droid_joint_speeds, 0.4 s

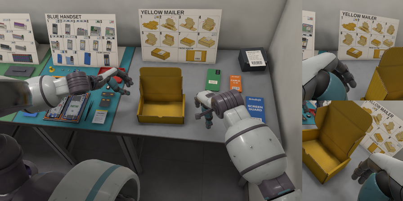R joints 35 62 -22 119 59 -62 8, 611 -322 110, 0 0 -100, 88 48 0, 92, tips 21 2 153, 30 114 155, 6 114 154. L joints 63 50 -62 121 28 -52 96, 663 47 134, 11 -63 -77, -98 -18 0, 36, tips 22 -30 153, 30 -86 155, 6 -86 155. Torso joints 497. Base. Camera 22 -358 986, 55 25 -79, 29 -95 -10

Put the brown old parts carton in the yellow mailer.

[0.19, -0.07, -0.04, -0.55, 0.27, 0.09, -0.52, 0.07, 0.000, -0.012, 0.000, 0.000, 0.013, 0.000, 0.000, 0.013, 0.000, 0.00, 0.00, 0.00, 0.01, 0.00, 0.00, 0.00, 0.70, 0.000, 0.000, 0.000, 0.000, 0.000, 0.000, 0.000, 0.000, 0.000, 0.000, 0.000, 0.000, 0.000]
